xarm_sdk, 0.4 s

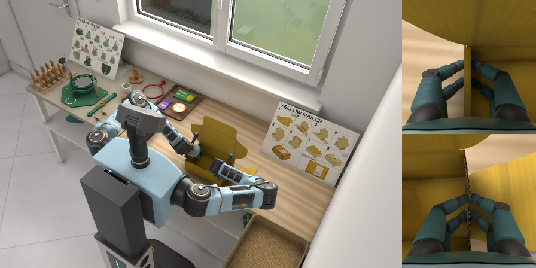R 495 -150 38, 56 0 -83, 0 -100 0, 0, tips 18 -5 130, 19 8 131, -19 6 131, -19 -7 131. L 528 61 39, 62 2 -79, 4 -100 0, 3, tips 19 7 128, 19 -12 128, -19 -12 128, -19 8 127. Base. Camera -531 -607 1492, 59 36 -72, 55 -84 3
right.set_servo_cartesian([495.1, -150.0, 38.3, -179.8, -34.2, -0.1])
right.set_gripper_position(0)
right.move_thumb(17.8, -4.8, 129.6)
right.move_index(18.6, 8.4, 130.6)
right.move_middle(-18.6, 6.3, 131.0)
right.move_ring(-18.6, -7.4, 131.0)
left.set_servo_cartesian([527.7, 61.4, 39.4, 180.0, -38.2, 2.1])
left.set_gripper_position(22)
left.move_thumb(18.5, 7.1, 128.2)
left.move_index(18.6, -12.0, 127.6)
left.move_middle(-18.6, -12.0, 127.6)
left.move_ring(-18.6, 7.9, 126.6)
base.move(0.0, 0.0, 0.0)

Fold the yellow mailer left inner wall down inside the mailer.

right.set_servo_cartesian([481.8, -154.0, 75.5, -176.9, -32.5, -0.7])
right.set_gripper_position(29)
right.move_thumb(17.7, -9.1, 129.7)
right.move_index(18.6, 13.4, 131.0)
right.move_middle(-18.6, 10.9, 131.3)
right.move_ring(-18.6, -12.1, 131.2)
left.set_servo_cartesian([528.1, 59.4, 37.8, 179.8, -37.9, 2.3])
left.set_gripper_position(0)
left.move_thumb(18.4, -11.6, 117.3)
left.move_index(18.6, 13.0, 112.6)
left.move_middle(-18.6, 13.1, 111.6)
left.move_ring(-18.6, -2.1, 122.6)
base.move(0.0, -0.1, 0.0)
